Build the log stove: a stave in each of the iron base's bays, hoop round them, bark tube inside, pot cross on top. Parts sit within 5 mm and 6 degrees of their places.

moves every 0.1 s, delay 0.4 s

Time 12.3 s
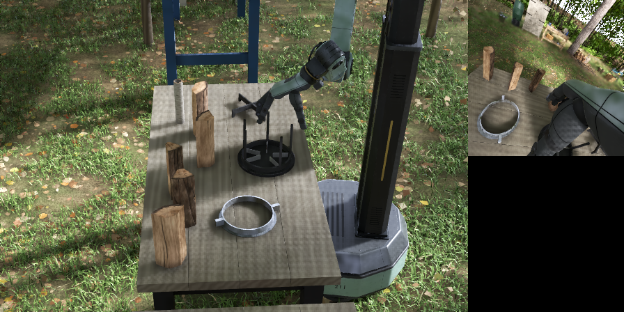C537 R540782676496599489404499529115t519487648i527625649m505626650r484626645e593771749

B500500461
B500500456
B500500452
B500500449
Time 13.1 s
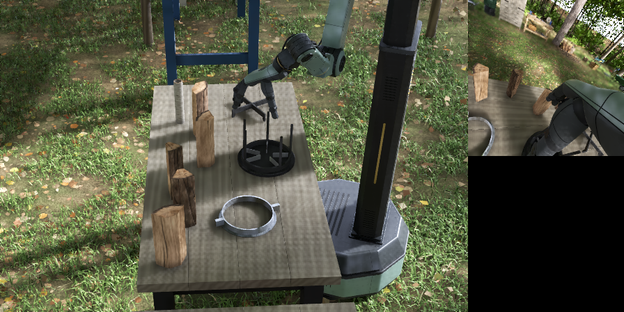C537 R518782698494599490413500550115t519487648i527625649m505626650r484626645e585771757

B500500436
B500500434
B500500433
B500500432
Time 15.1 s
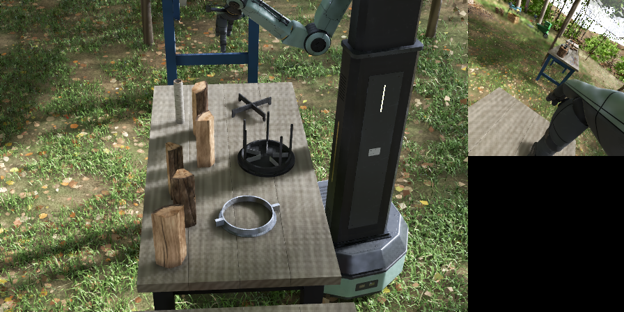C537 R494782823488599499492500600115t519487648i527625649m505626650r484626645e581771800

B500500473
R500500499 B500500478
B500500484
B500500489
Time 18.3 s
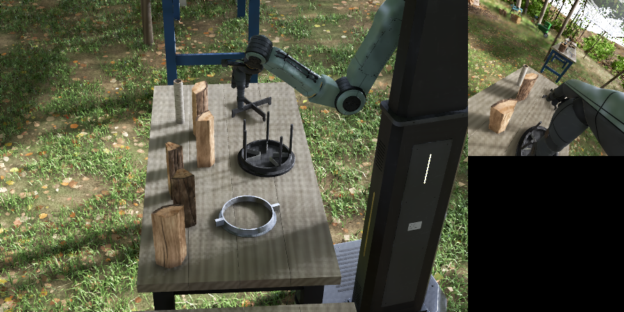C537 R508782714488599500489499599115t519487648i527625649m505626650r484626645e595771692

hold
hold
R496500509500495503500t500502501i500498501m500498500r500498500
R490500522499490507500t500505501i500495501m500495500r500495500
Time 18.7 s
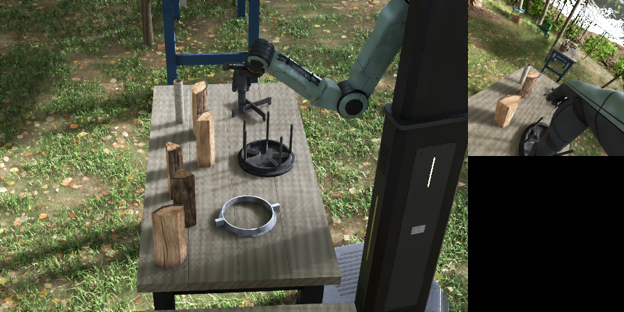C537 R508782711488599499489499599115t519487648i527625649m505626650r484626645e596771691

R486500532497486510500t500508501i500492501m500492500r500492500
R484500538496483512500t500510501i500491500m500490500r500490500
R483500540496482512500t500510500i500490500m500489500r500489500
R482500539495483512500t500511500i500490500m500489500r500489500
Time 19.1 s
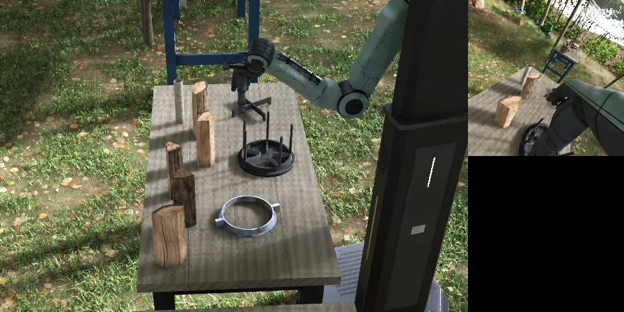C537 R507782714485599498483499599115t519488648i527624650m505625650r484625645e598772693

R482501538495484512500t500510500i500490500m500489500r500489500
R483500538494484512500t500502500i500499500m500499500r500495500
R484500537494484511500t500511500i500495500m500497500r500495500
R484500536494485510500t500501500i500499500m500498500r500499500
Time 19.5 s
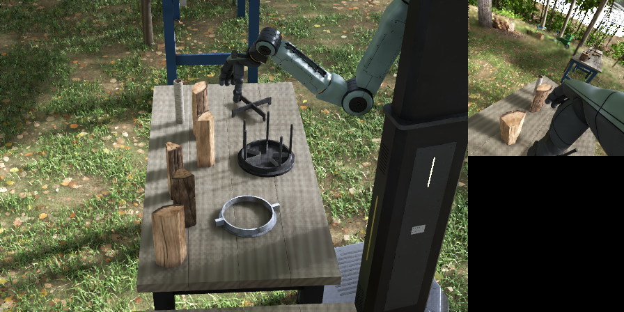C537 R499782730472595486459501591092t520500649i527612650m505613650r484613645e604774702

R484501535493486509500t500503500i500497500m500495500r500497500
R483500535492486508500t500502500i500499500m500499500
R483500534492486508500t500513499i500494500m500497500
R484500533493486507500t500500499i500498500m500498500
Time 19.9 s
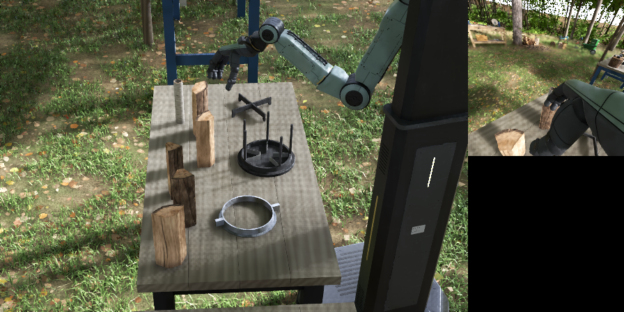C537 R491782745463588469437500578077t520510649i527605650m505607650r484604645e603772711

R486501531493488506500t500504500i500497500m500496500
R487500529493489505500t500493500i500502500m500499500
R488500525493490505500
R489500522494491504500m500501500
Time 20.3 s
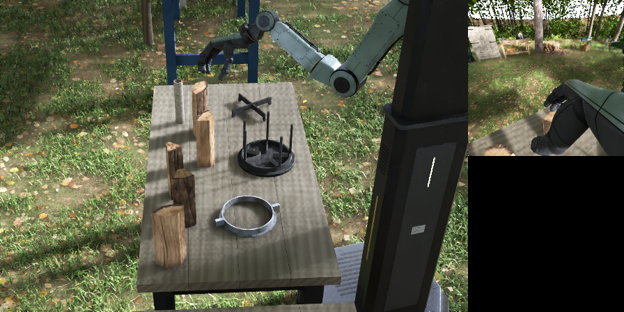C537 R483782759462579451421501561066t520517649i527601650m505603650r484602645e595766725

R490501520495492503500m500501500
R491500517496493502500
R493500514497495502500
R496499508498497501500
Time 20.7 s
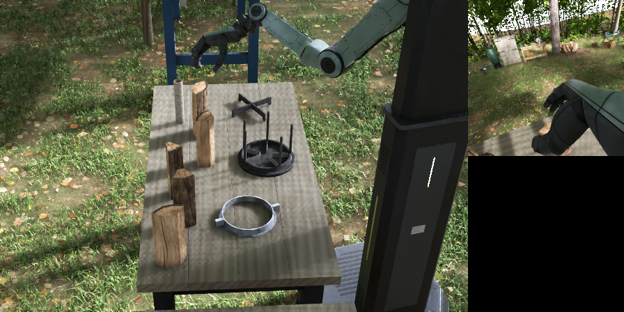C537 R478782770467570436411500546070t520512649i527602650m505601650r484602645e587755740

R499499503
hold
hold
hold
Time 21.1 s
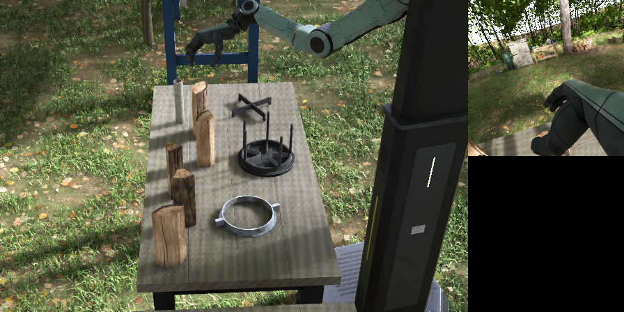C537 R474782777472564429407500537071t520511649i527602650m505601650r484602645e581745749

R500504500e501505499
R500511500e500512499
R500518500e500519500
R500522500e500522500
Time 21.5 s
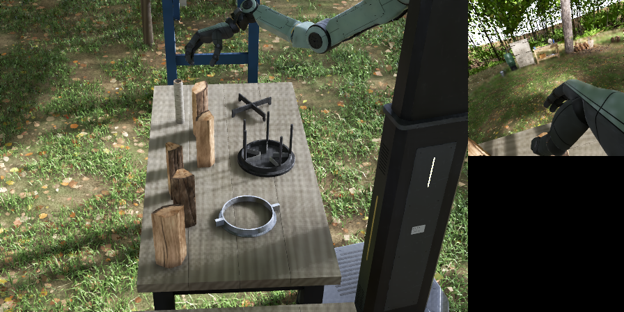C537 R474782777472564429407500537071t520511649i527602650m505601650r484602645e581745749

R500521500e500522500
R500516500e500518500
R500507500
hold
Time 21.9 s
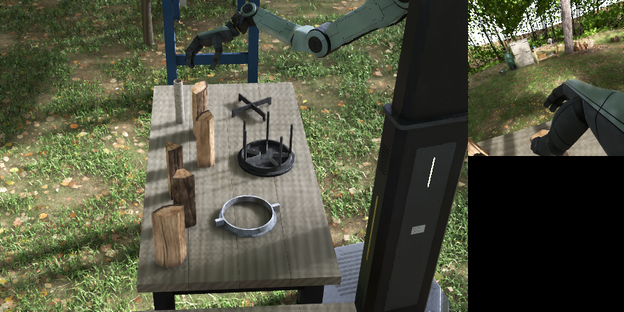C537 R474788777472564429407500537071t520511649i527602650m505602650r484602645e581752749

hold
hold
R499511497
R498522494
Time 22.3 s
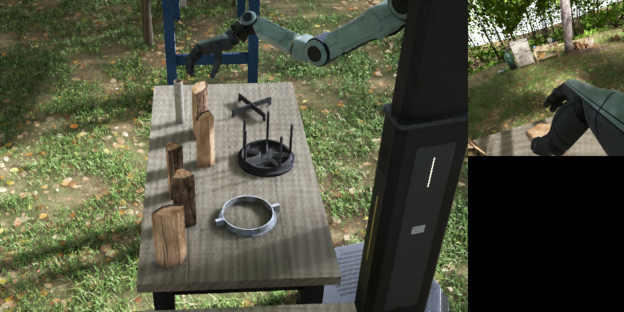C537 R474793777472564429407500537071t520511649i527602650m505602650r484602645e581757749

R497527492500501500500
R497527492
R498525493
R498520495
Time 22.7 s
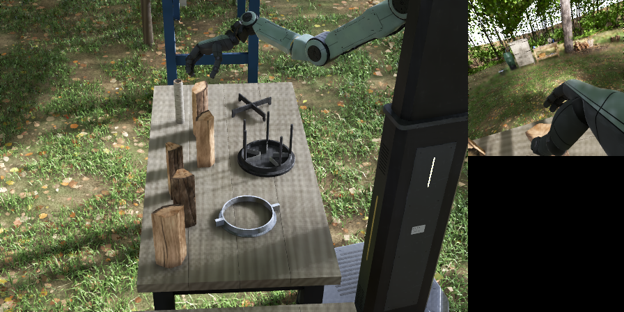C537 R474797776472564429407500537071t520511649i527602650m505602650r484602645e580757749

R499511497
R500503499
hold
hold
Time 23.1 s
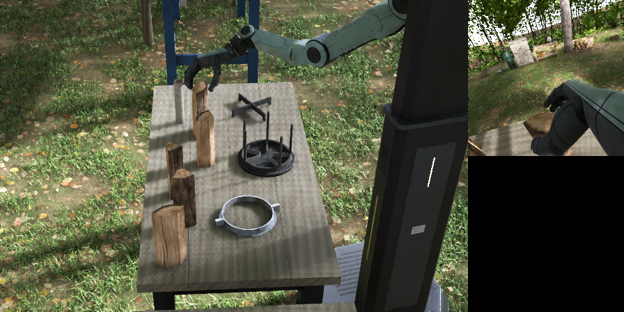C537 R473808773472564429407500537071t520511649i527602650m505602650r484602645e579757748

hold
Rt500502500i500499500m500498500r500498500
Rt500506500i500496500m500495500r500495500
Rt500509500i500492500m500491500r500492500
Rt500511500i500490500m500490500r500490500
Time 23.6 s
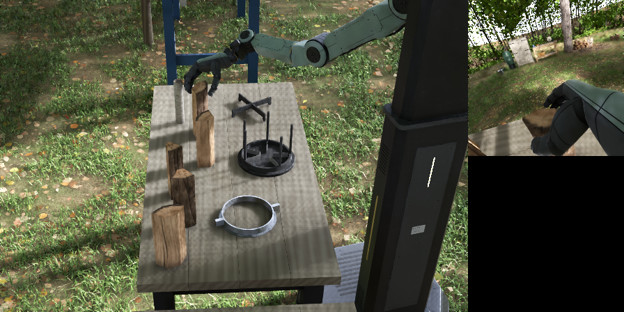C537 R473810773471564429407500537071t520511648i527602650m505601650r484602645e579757748

Rt500511500i500489500m500489500r500489500
Rt500505500i500489500m500489500r500488500
Rt500496500i500494500m500500499r499500500
Rt499500500i500498500m500499500r500499500
Rt500514498i500496499m500498499r500498499
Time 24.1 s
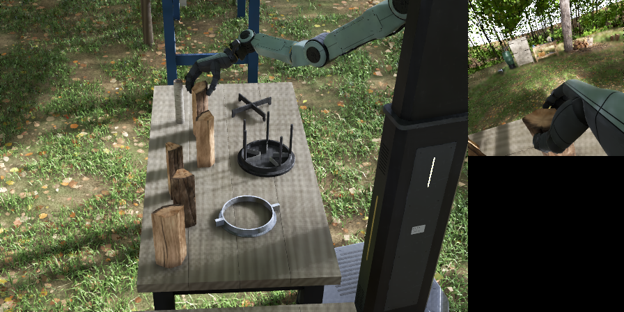C537 R473810773471564429407500537051t520521649i527591650m505591650r484591646e579757748

Rt501526495i500489497m500493498
R500498500t503532493i500485496m500491498r500496499
R501488499500501500500
R502476498500502500500t502531493i500483496m500490498r501496499
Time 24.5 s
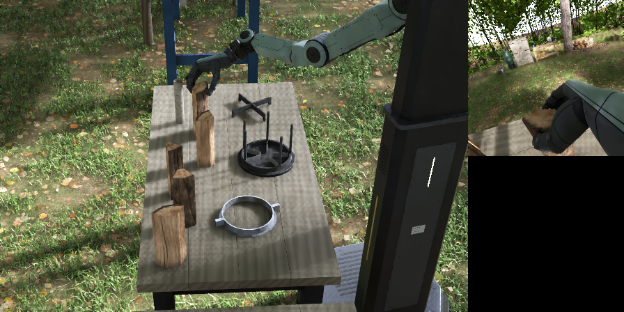C537 R473810773471564429407500537049t519519649i527586650m505588650r484589646e579757748

R505475495500504500500
R509478492500506501500
R511482490500507500500
R509483490500507500500
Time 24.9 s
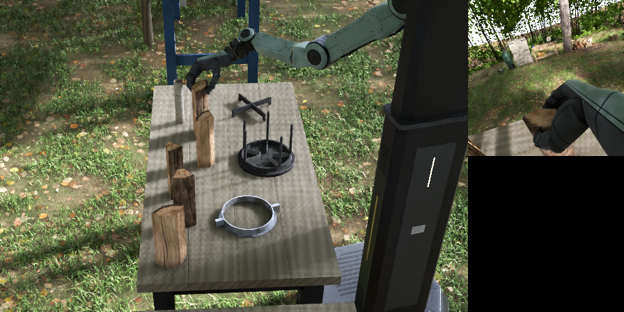C537 R473805772470565430408500539046t520521649i527586650m505587650r483588645e581760745

R510482489499508500500
R512481488499510500500
R515480486500511500500
R516479484500512501500
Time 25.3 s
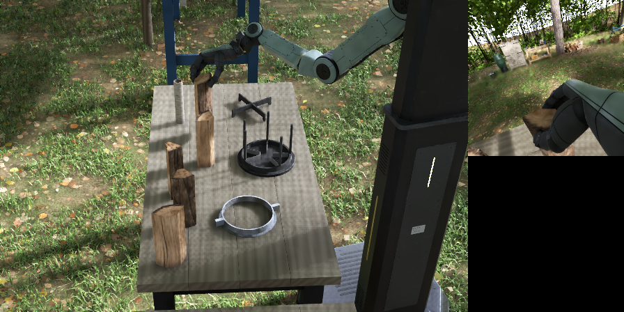C537 R477797769463565434413500549046t520521649i527586650m505587650r484588645e589770737

R517478482500513501500
R518476480500514500500
R520475478500516500500
R522474475499517500500
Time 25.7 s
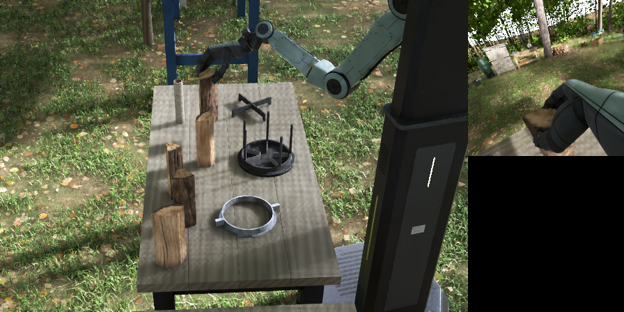C537 R482789763452565441423500563046t520521649i527586650m505587650r484588645e598779726

R524473473499518500500
R525472472500519500500
R525476472500520499500
R525480472500519499500
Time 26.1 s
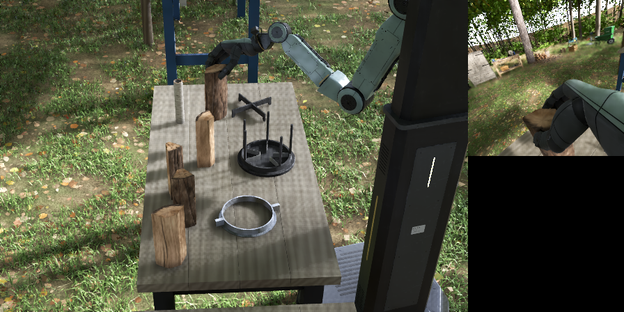C537 R490778754438565455441500581046t520521649i527586650m505587650r484588645e609785713

R525485472500518500500
R525490472500518500500
R525494472500518499500
R525497472500517499500
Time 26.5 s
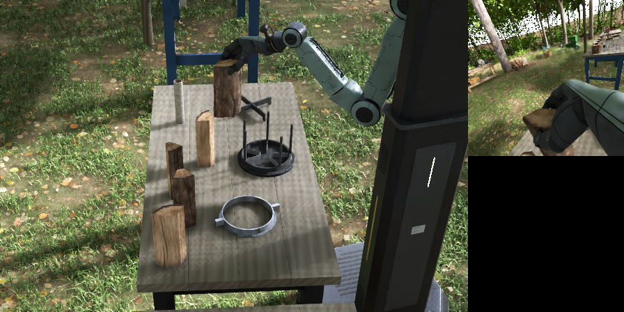C537 R501768742428565476469500595046t520521649i527586650m505587650r484588645e617788703

R524500473500516499500
R524502473500516499500
R525504472499517499500
R525506471499518499500
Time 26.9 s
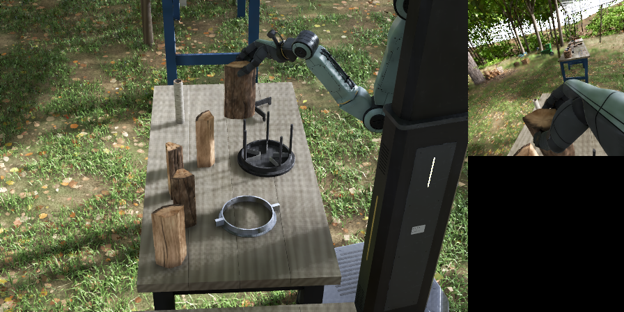C537 R513765731424565498497500600046t520521649i527586650m505587650r484588645e624790697

R522507473500516499500
R517507478500512499500t503531493m501490497r499497500
R511505486500508499500
R505503495
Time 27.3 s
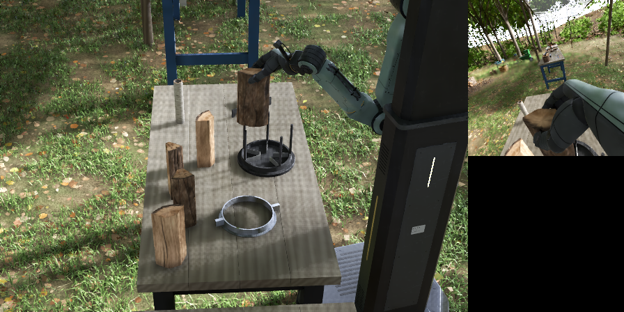C537 R524767720426564518524501597046t520521649i527586650m505587650r484588645e625790694

R501501499
Ri499484496r500496499
hold
R501503501500499499500
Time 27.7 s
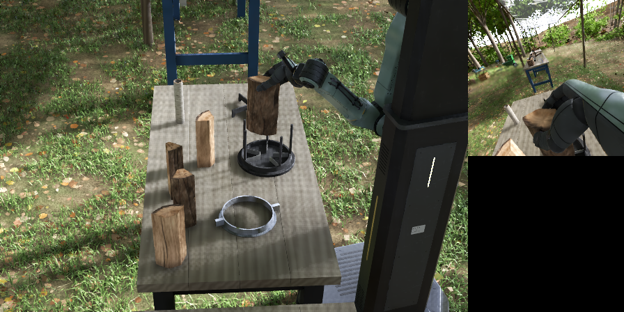C537 R530769714429564528536500593046t520521649i527586650m505587650r483588646e624790692

R502510504500498498500
R502520504
R502531501500499499500
R501538499
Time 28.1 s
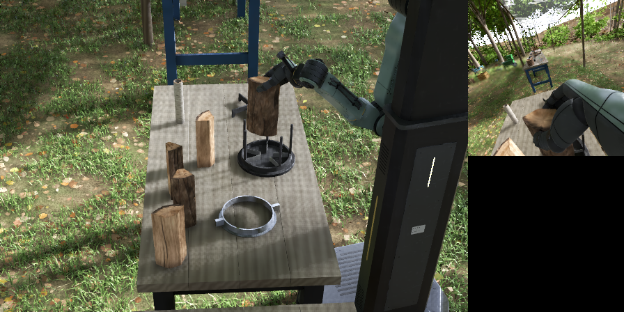C537 R530770714429565527536500593046t520521649i526586650m505587650r483588645e625790692

R501539498
R501536498
R501530499
R501523499
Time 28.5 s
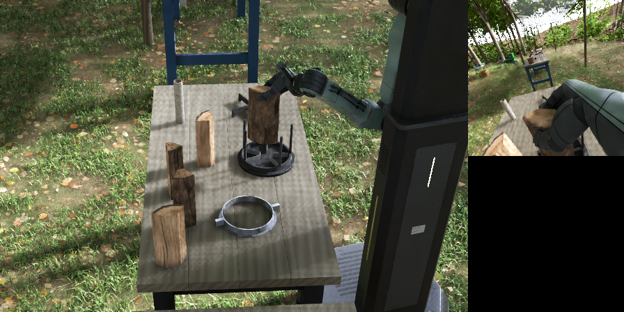C537 R530783715430566526534499594046t520521649i526586650m505587650r483588645e633790696

R501518499
R501516500
R501515501
R501513501
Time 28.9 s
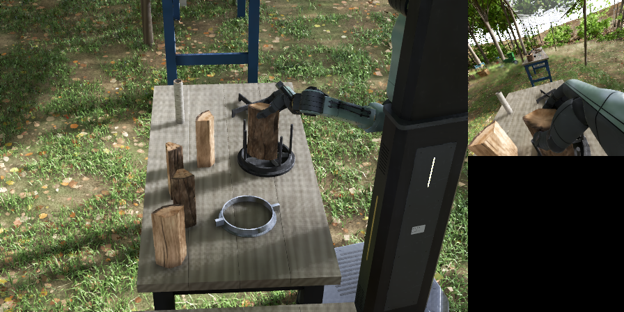C537 R530797714430566526534499594046t520521649i526586650m505587650r483587645e639790698

R501511501
R501507501
R501502500
hold
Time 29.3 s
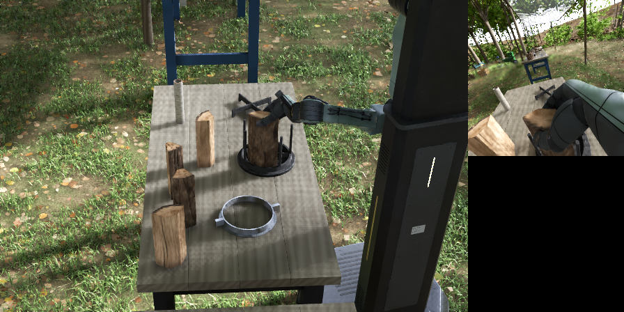C537 R530805714430566526534499594046t520521649i526586650m505587650r483588645e641790698

hold
hold
R500499500
Rt501531492r501497500
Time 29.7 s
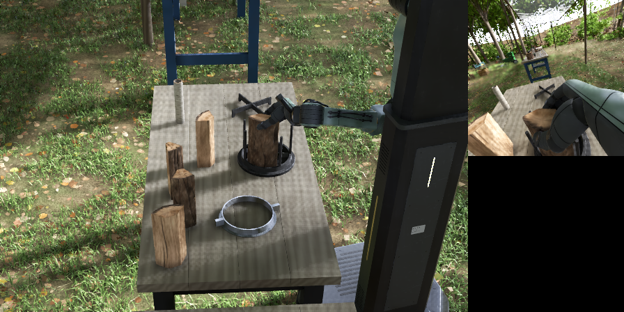C537 R530806715430566526534499594046t520521649i527586650m505587650r483587645e642790699

hold
hold
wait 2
R501499500
hold
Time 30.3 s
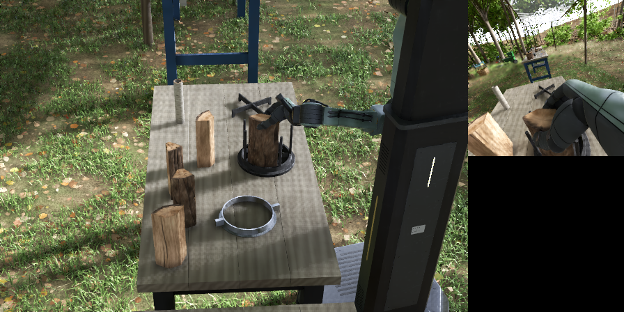C537 R530806715430566526534499594046t520521649i527586650m505587650r484588646e642790699

R500500500t501522496i500489498m500493498
R499501500t500506499i500497499m500498499r500499500
R499502501500501500500t500499500i500501500m500501500r500501500
hold
Ri500501500m500501500r500502500
Rt500501500i500501500m500501500
Rt500498500i500504500m500504500r500504500
Rt500495500i500508500m500507500r500507500
